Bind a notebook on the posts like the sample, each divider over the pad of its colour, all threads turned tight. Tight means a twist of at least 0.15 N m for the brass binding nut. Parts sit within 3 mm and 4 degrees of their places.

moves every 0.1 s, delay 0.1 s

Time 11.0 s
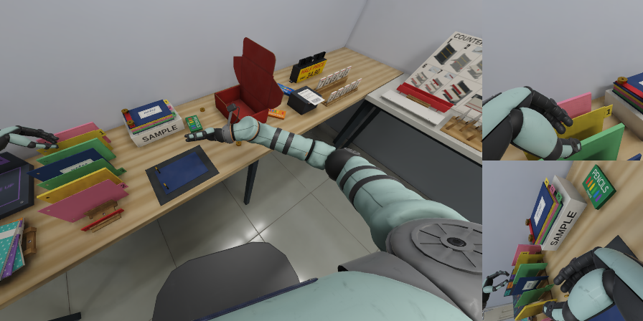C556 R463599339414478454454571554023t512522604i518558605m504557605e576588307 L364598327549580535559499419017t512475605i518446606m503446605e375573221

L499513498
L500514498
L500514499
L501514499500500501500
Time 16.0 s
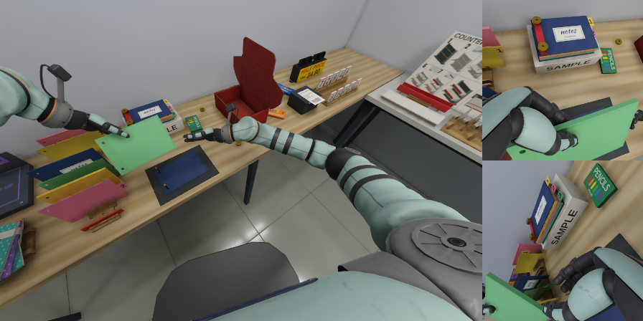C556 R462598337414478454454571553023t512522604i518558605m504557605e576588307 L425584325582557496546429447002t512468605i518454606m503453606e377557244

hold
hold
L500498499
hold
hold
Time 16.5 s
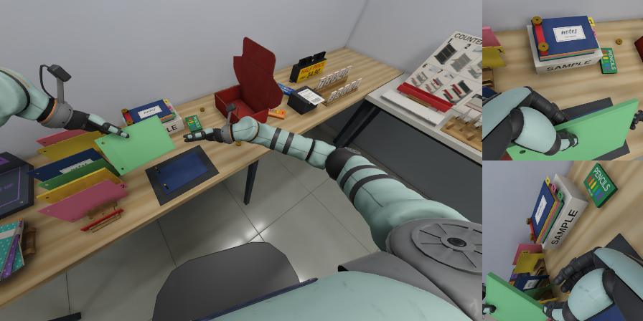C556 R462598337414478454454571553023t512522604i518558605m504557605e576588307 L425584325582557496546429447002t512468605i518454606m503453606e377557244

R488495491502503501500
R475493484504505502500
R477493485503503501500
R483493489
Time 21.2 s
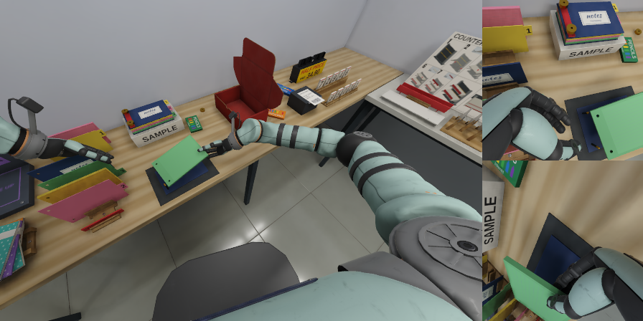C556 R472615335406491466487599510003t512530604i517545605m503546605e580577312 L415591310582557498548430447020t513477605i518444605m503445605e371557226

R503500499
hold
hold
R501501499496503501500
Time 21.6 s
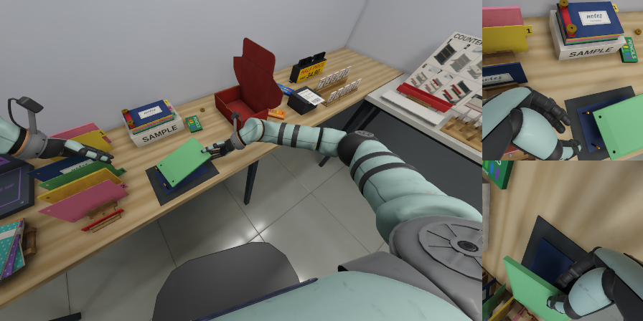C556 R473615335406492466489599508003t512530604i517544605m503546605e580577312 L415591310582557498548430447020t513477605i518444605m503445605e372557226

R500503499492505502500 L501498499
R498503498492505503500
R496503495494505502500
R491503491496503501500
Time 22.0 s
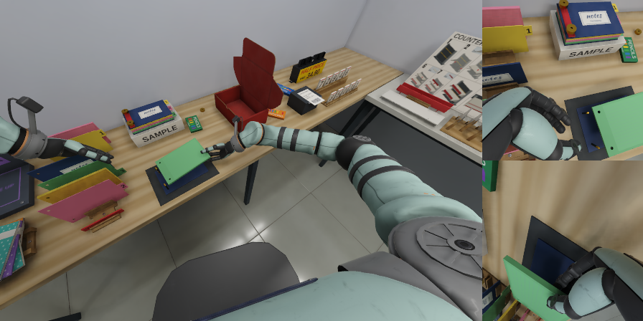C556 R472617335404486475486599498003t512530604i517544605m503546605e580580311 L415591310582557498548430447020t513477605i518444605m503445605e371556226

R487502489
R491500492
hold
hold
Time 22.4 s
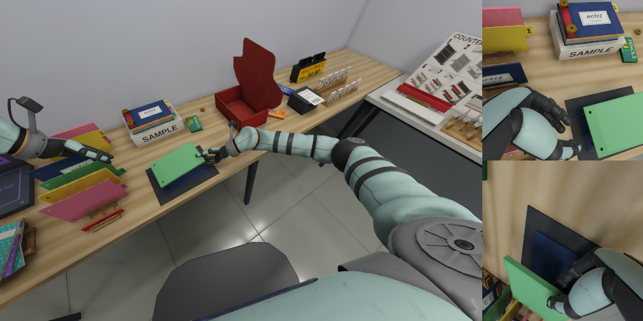C556 R468618332404486476486599497003t512530604i517544605m503546605e578581311 L415591310582557498548430447020t513477605i518444605m503445605e372556226

R501498499
R501499499
R501500499
R501502499501500501500
R501503499
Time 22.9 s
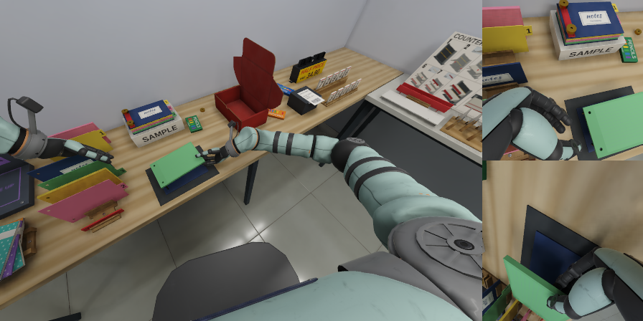C556 R468619332404486476486599497003t512530604i517544605m503546605e578582311 L415591310582557498548430447020t513477605i518444605m503445605e372556226

R501502499
R501502499
R501502499
R501501499
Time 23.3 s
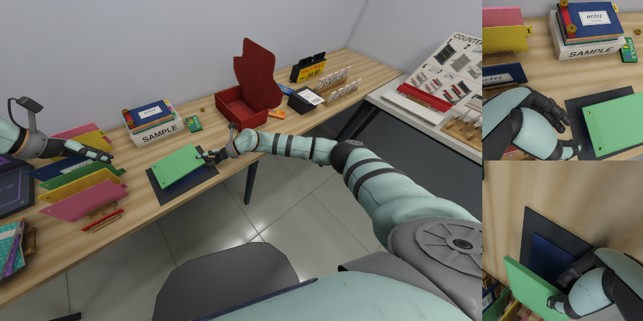C556 R468621332404485476485599497003t512530604i517544605m503546605e577583310 L415591310582557498548430447020t513477605i518444605m503445605e372556226

hold
hold
hold
R501500499501500499500 L494498498503500502500
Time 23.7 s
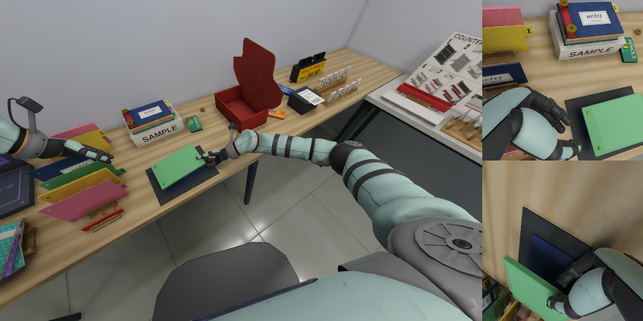C556 R468621332404485476485599497003t512530604i517544605m503546605e577583310 L415591310582557498548430447020t513477605i518444605m503445605e372556226

R501502499502500498500t501513496i500493498m500497499 L487498497507501505500t500499500
R500501498502500497500t500504499i500498499m500499500 L481499496510502508500i500501500
R500499499501500496500t500499500i500501500m500501500 L476500496512502510500
R501497499501500493500t500499500 L474499495513502511500t500499500m500501500
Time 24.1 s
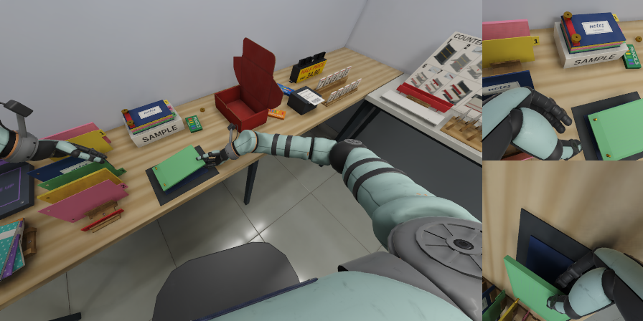C556 R468623332404490475489599500004t511529605i517545605m503546605e577581311 L408591310577564504553441439019t513476605i518445605m503445605e371555219

R501497499502500490500t500498500i500502500m500502500e494475513 L474499495514502511500e499501479
R501499499503500487500t500498500i500502500m500503500 L474500495514502511500i500501500e500503478
R501501499503500485500t501495500i500507500m500507500 L474500495513502511500e501504481
R501502500503500484500t501497500i500508500 L474501496513502511500e501503480
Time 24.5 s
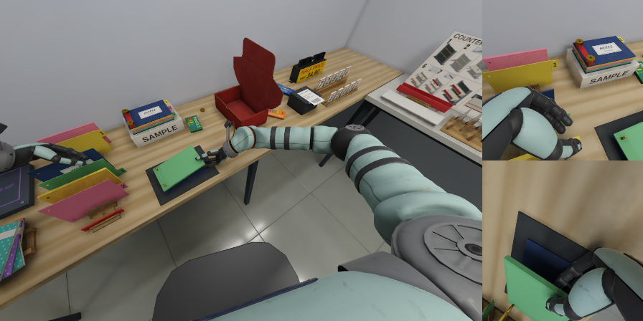C556 R468623332403507475506600503009t511527605i517548605m503549605e573569317 L395592308565574516558464427017t513476605i518446605m503446605e371555208

R501502500503500483500i501507500 L474503496514502511500t500499500e502507481
R502503500503500483500i501505499 L475506495514502510500e504516482
R502502501503500485500i501501500m501501500 L475509495513502510500
R506501503502500491500i500499500 L479512496510502509500
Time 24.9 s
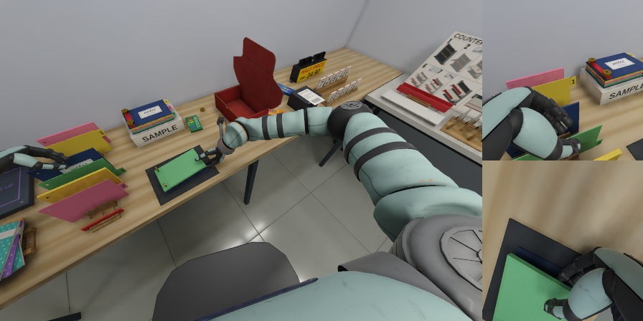C556 R468626333408531477530595508018t512524605i517556605m503554605e565558321 L383595307553579530559490420016t513475605i518446605m503446605e372561200

R511500506i500498501 L486512497508501507500
R515499509i500498500 L494507498
R518498510500500500500i500499500
R521495511m500501500
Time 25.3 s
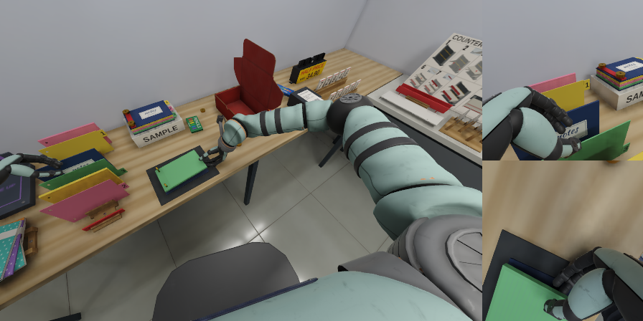C556 R473627336410537477536593509018t512524605i518554605m504554605e569557321 L377600307547580537558502419016t513475605i518446605m503446605e374566197

R522490511t500498500i500502500m500503500 L501498499
R518476509502499503500
R512464505504498506500i500503500
R503469502506497509500t501498500
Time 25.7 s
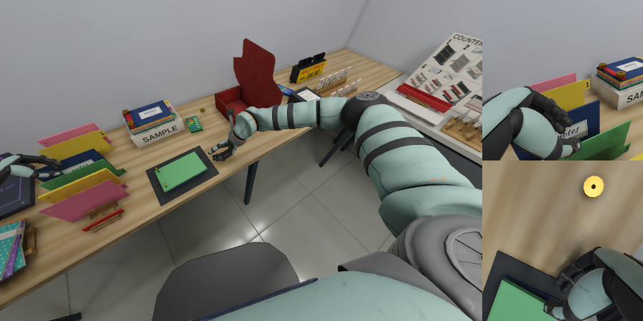C556 R481620341409535477533594511021t512523605i518556605m504557605e577552320 L376600306547580536559502419016t513475605i518446605m503446605e374566197

R494480500508496512500
R490487498509495514500
R489490497509495515500 L501498500
R488490498509495515500
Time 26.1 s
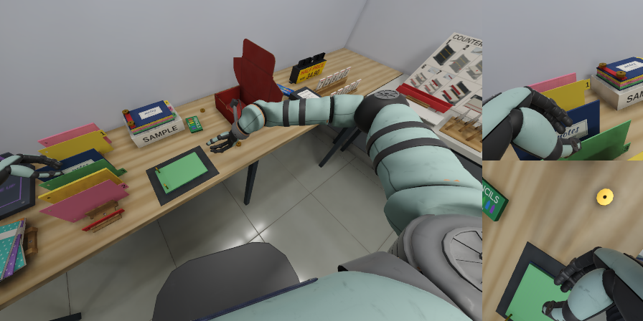C556 R478611341406520474514596524024t513521605i518557605m504557605e581556318 L376600307547580536559502419016t513475605i518446605m503446605e374566197

R488489497509495514500
R489489497509495514500
R489489498509496515500
R488490498509496515500
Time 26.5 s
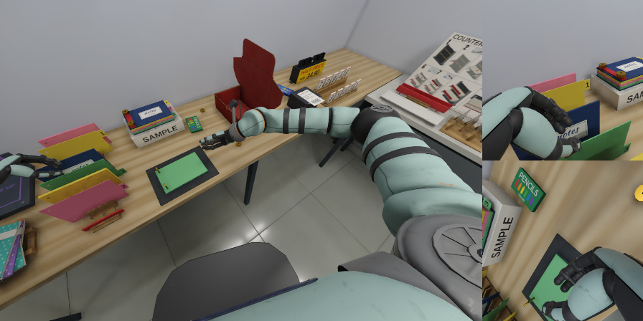C556 R471606340405501468488591539024t513521605i518557605m504557605e582565316 L376600307547580536559502419016t513475605i518446605m503446605e374566197

R488490497509495515500
R488490498509495514500
R488489498509496514500
R488489498509496515500
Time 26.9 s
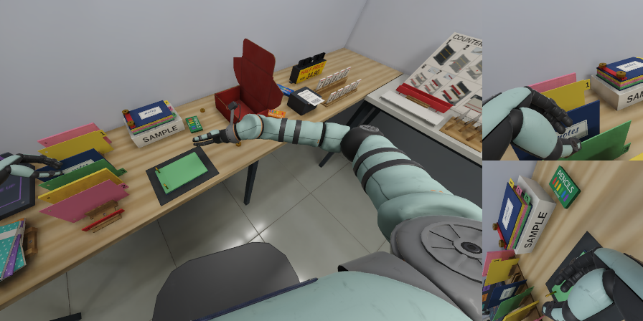C556 R465601339409486460466580549024t513521605i518557605m504557605e580578312 L376600307547580536559502419016t513475605i518446605m503446605e374566197

R490490498509496514500
R495494498506498509500
hold
hold
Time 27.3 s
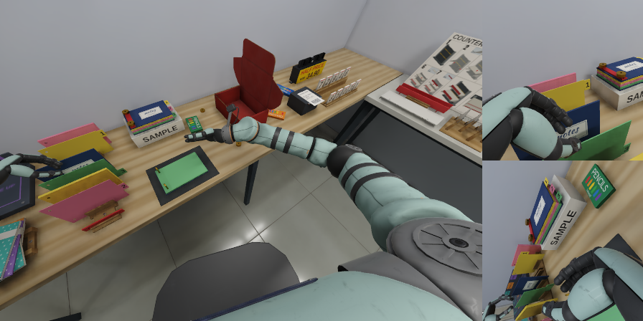C556 R463599338414478455454570554024t513521605i518557605m504557605e576587309 L376600307547580536559502419016t513475605i518446605m503446605e374566197

R501498499
hold
hold
L503506499502500501500
L504514499
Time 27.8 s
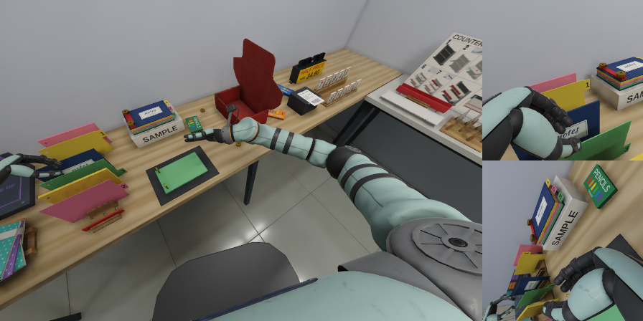C556 R462599338414477455454570554024t513521605i518557605m504557605e576587309 L377601307547580537559503419016t513475605i518446605m503446605e374567197

L503515499501501501500
L502514499
L501514499
L501513499
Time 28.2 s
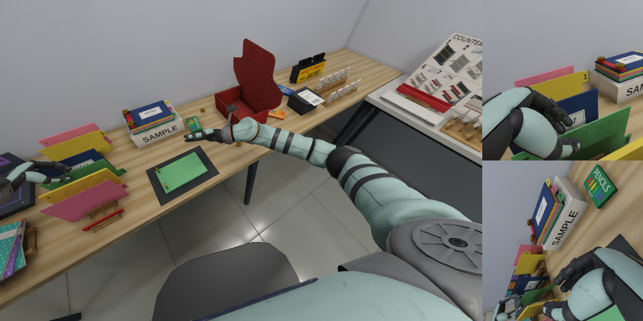C556 R462599338414478455454570554024t513521605i518557605m504557605e576587309 L377610307547580538558505419016t513475605i518446605m503446605e376572197

L501507499
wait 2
Lt500497500i500503500m500503500
Lt500495500i500505500m500505500
Li500505500m500505500
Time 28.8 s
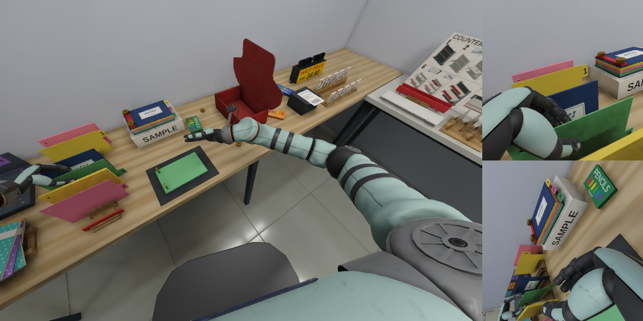C556 R462599338414478455454570554024t513521605i518557605m504557605e576587309 L377611307547580538558504419014t513474605i518447605m503447605e376573197

Lt500495500i500505500m500505500
Lt500495500i500505500m500505500
Li500505500m500505500
Lt500495500i500506500m500505500
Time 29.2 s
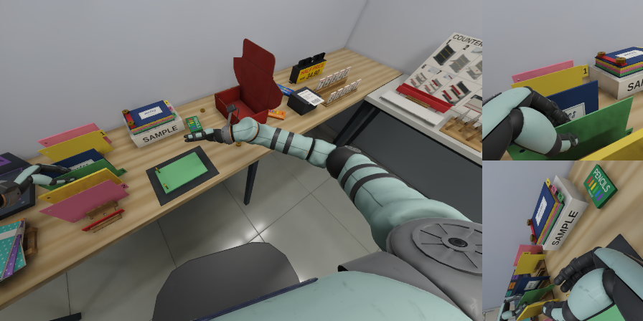C556 R462599338414478455454570554024t513521605i518557605m504557605e576587309 L377611307547580538558504419001t513467605i518454606m503454606e376573197

Lt500498499i500502499m500501499
Lt500494498i499504498m500502499
Lt501489495i499507496m500503497
Lt501488495m500504498
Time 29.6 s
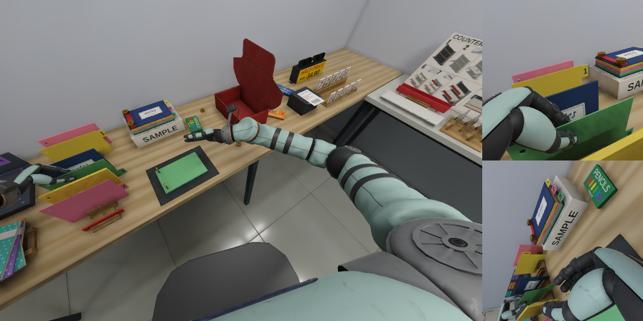C556 R462599338414478455454570554024t513521605i518557605m504557605e576587309 L377611307547580537558504419000t513466604i517455605m503455605e376573197

Lt501488495i500508497
hold
Lt501489496m501504498
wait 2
L501493499
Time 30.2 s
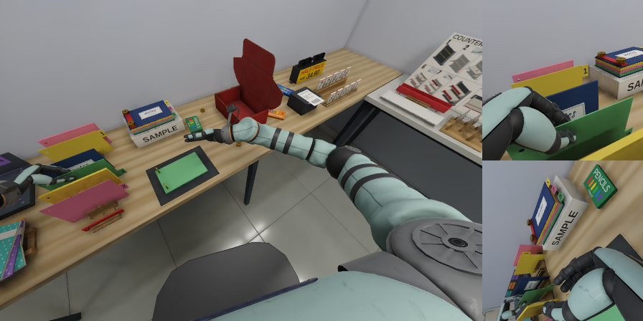C556 R462599338414478455454570554024t513521605i518557605m504557605e576587309 L377611307547580538558504419000t513465604i518456605m504455605e376573197

L502486499
L502477499
L501469499
L501460499
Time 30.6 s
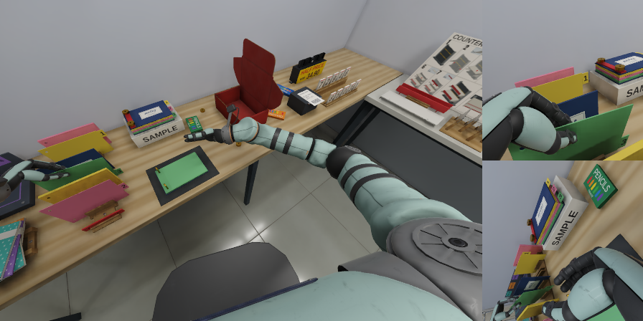C556 R463599338414478455454570554024t513521605i518557605m504557605e576587309 L377600307547580538558504419000t513465604i518456605m504455605e374567197

L501453499e494474501
L502450499
L504452500500500499500
L513461504496499497500
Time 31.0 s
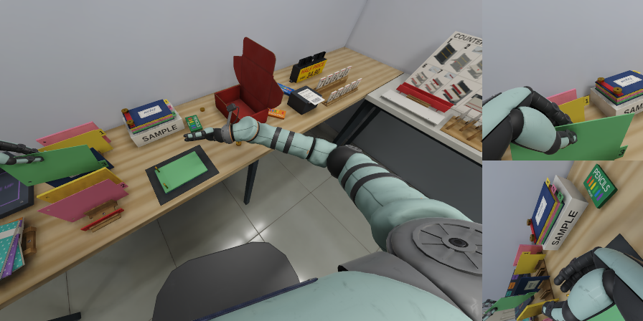C556 R463598338414477455454570554024t513521605i518557605m504557605e577586309 L378581306547580537558504419000t513465604i518456605m504455605e372554196

L523474508492499494500
L529488511489499491500
L532500512488498490500
L533505513487498490500
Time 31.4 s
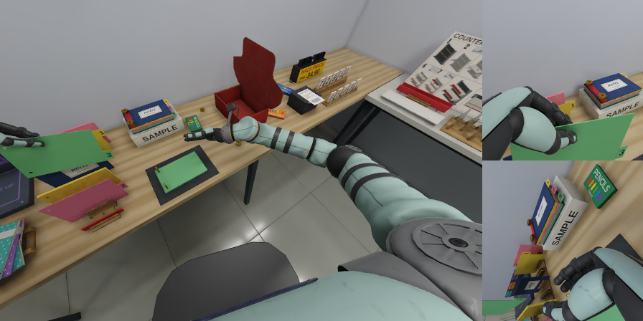C556 R463598338413477455454570554024t513521605i518557605m504557605e576586309 L389576311556579526559484421000t513465604i518456605m504455605e371543207

L534506513487499489500
L535506514487499489500
L535505514487499490500t502488496
L535505513487499490500
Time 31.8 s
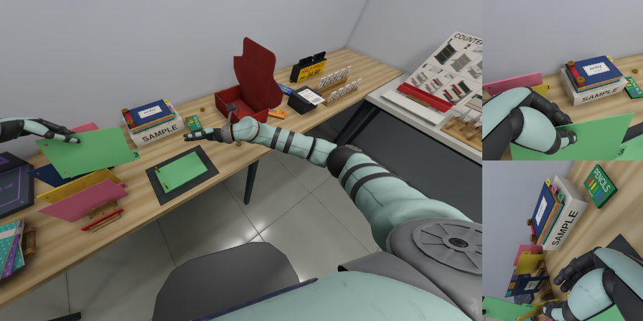C556 R463598338413478455454570554024t513521605i518557605m504557605e577586309 L405579317568572512556459428000t513465604i518456605m504455605e371550223

L535506513487498490500
L534506513487498490500
L533506513488498490500
L528505510490499492500
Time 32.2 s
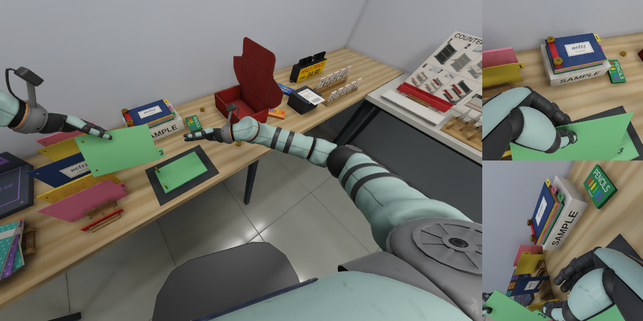C556 R463598338413477455454570554024t513521605i518557605m504557605e576586308 L420582323579562500550437441000t513465604i518456605m504455605e374554238

L521503507492499494500
L511501503
L503499500
hold
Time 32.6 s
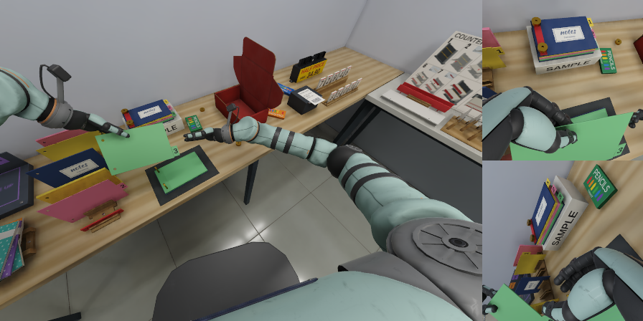C556 R463598338414477455454570554024t513521605i518557605m504557605e576586308 L425584325582557496546430446000t513465604i518456605m504455605e376555243

hold
L500498499501498499500
L500498499502496498500t503488495i498508496
L500498498503494497500
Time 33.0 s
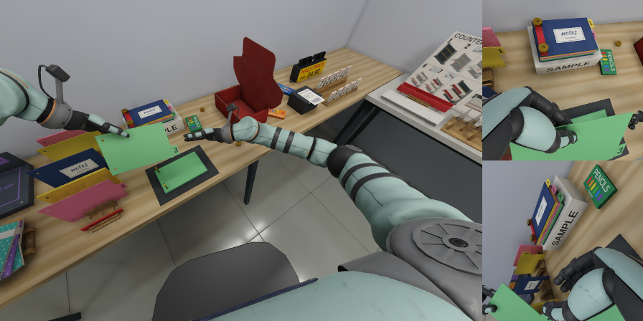C556 R463598338414477455454570554024t513521605i518557605m504557605e576586308 L425583325583556500547430446000t513465604i518456605m504455605e376555242

L499498498503493496500
L499497498504493496500e498508491
L499497498504492496500
L500498499503493496500
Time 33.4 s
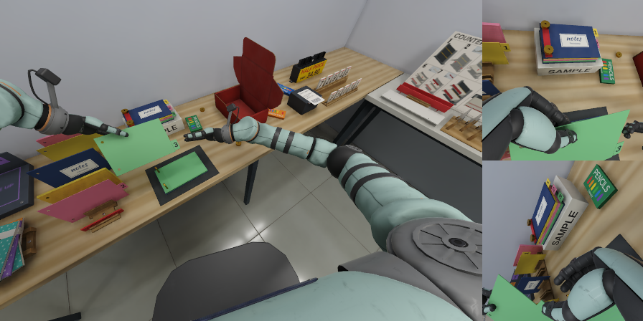C556 R463598338414478455454570554024t513521605i518557605m504557605e576586308 L425583325585550513549430448000t513465604i517456605m504455605e374557237

L500498499502496497500
L500498499501498499500
hold
hold
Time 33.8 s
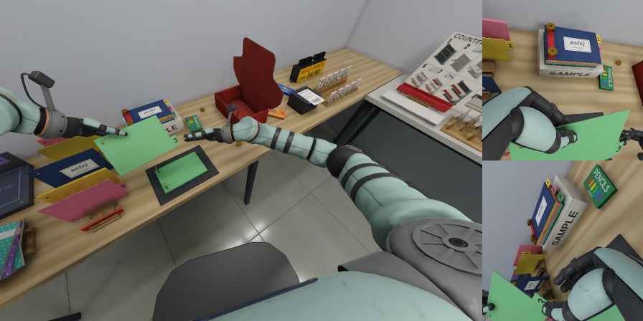C556 R463598338414477455454570554024t513521605i518557605m504557605e576586308 L424583325586548517549430449000t513465604i517456605m504455605e374558235

R493497495498499500500
R486496492497497500500
R483495491497497499500
R483495491497498499500
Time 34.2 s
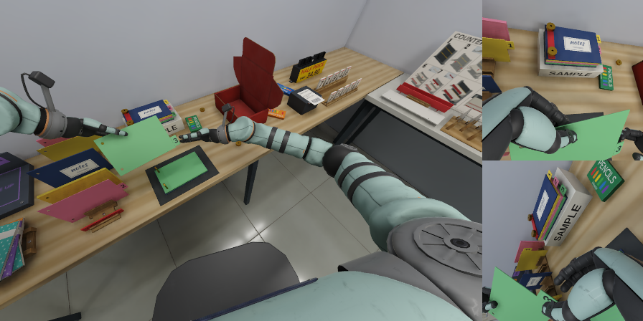C556 R457597335415476453453573550024t513521605i518557605m504557605e572585310 L424583325586548517549430449000t513465604i517456605m504455605e374558235

R485495491498499500500
R487495491
R487494491 L502498499
R488494492
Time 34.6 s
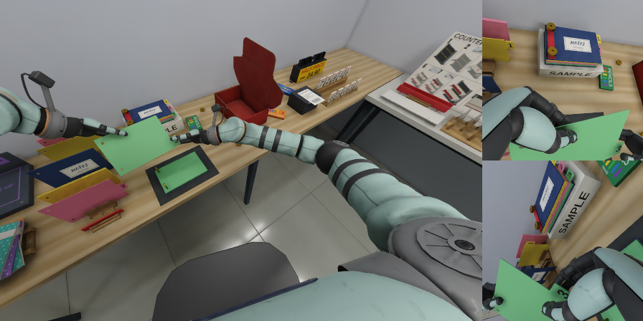C556 R451595332415475453452574548024t513521605i518557605m504557605e567584311 L424583325586548517549430449000t513465604i517456605m504455605e374558236

R493496495
hold
R501498499
Rt500504500i500497500m500497500
Rt500506500i500495500m500495500
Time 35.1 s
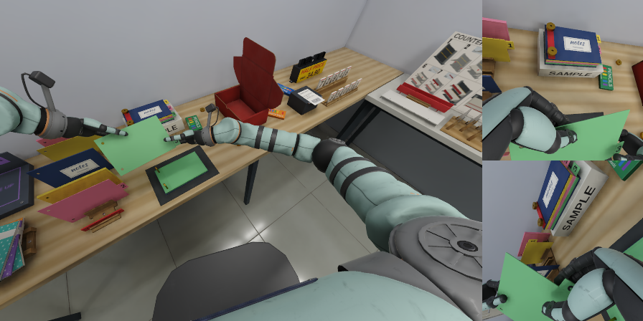C556 R448595331415475453452574548023t513521605i518557605m504557605e566584312 L424583325586548517549430449000t513465604i517456605m504455605e374558236

hold
Rt500505500i500495500m500495500
Rt500505500i500495500m500495500
Rt500505500i500495500m500495500
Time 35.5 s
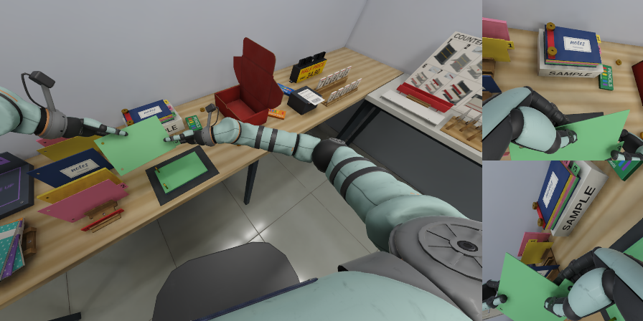C556 R448595331415476453452574548011t513528605i518551605m504551605e566584312 L424583325586548517549430449000t513465604i517456605m504455605e374558236

Rt500505500i500495500m500495500 Lt502489496m500503499
Rt499505500i500495500m500495500
Rt499505500i500494500m500495500
Rt500502500i500497500m500499500
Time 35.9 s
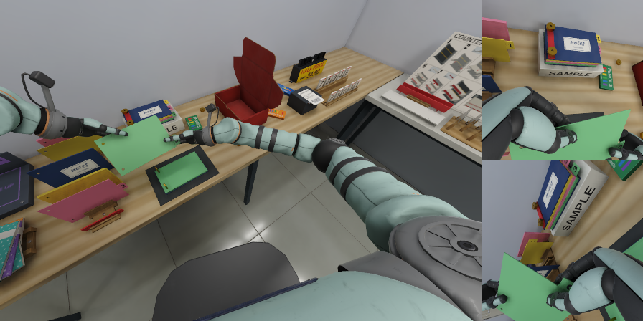C556 R448595331415476453452574548000t513533605i518546606m504545606e566584312 L424583325586548517549430449000t513465604i517456605m504455605e374558236

Rt501507498i500496498m500498499
Rt501512495i500494497m500497498
Rt501514494i499493496m500496497
Rt501512495
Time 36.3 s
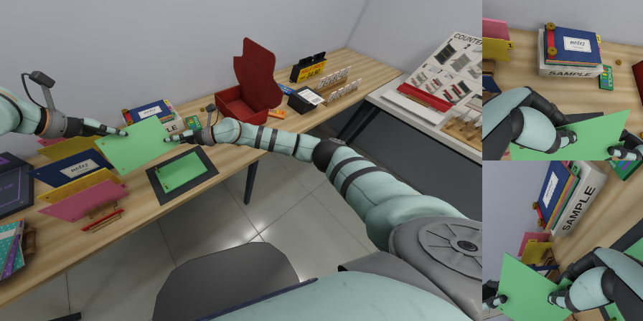C556 R448595331415476453452574548000t513535604i518544605m504545605e566584312 L424583325586548517549430449000t513465604i517456605m504455605e374558236

Rt501513495i499491497m500495498
hold
hold
L501498499501500500500t501491497i500506498m500502499
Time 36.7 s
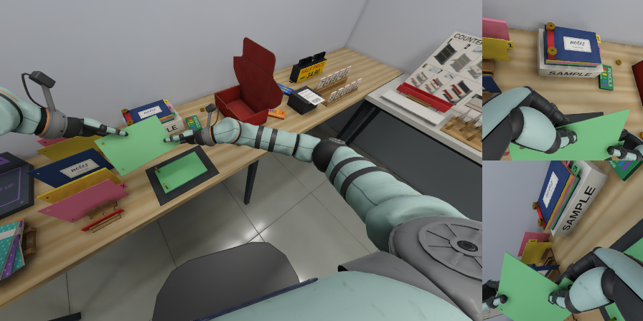C556 R448595331415476453452574548000t513535604i518544606m503545605e566584312 L424583325586548517549430449000t513465604i517456605m504455605e374558236

Lt500497499i500502499m500501500
Lt500501500i500499500m500499500
L500498499t500501500i500499500m500499500
L496496498t500502500i500498500m500498500
L491493497t500502500i500498500m500497500
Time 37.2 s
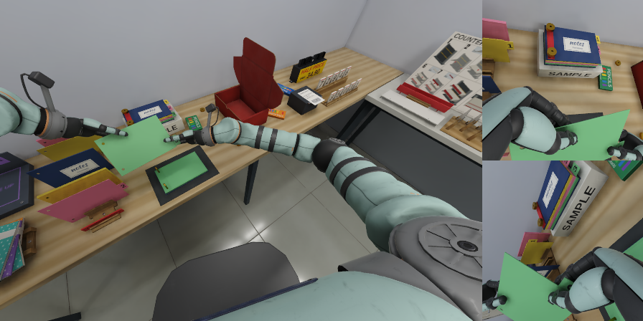C556 R448595331415476453452574548000t513535604i518544606m503545605e566584312 L424582325586548517549430448001t513467604i517454605m504454605e374558235

L485490495499500500500t500506500i500494500m500494500
R502498499 L482491492499501501500t500508500i500492500m500492500
R506502499497500497500 L487501486498504503500t500507500i501493500
R512507500494501493500 L493511480496507504500t500505500m500496500
